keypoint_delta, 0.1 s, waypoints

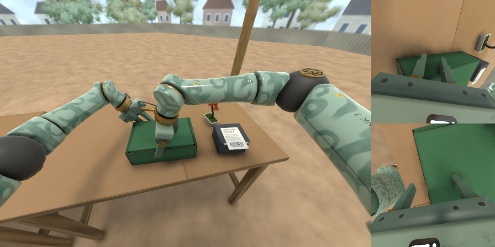R -99 352 286, -31 95 2, -14 -6 99, 84. L -176 393 441, 55 83 12, 83 -55 4, 30. Base. Head -12 42. Camera 1173, 0 67 74, 100 0 0

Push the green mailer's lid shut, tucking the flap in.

R500512502500497498501502489 L500500500499499499499499500 B500500500 E502500
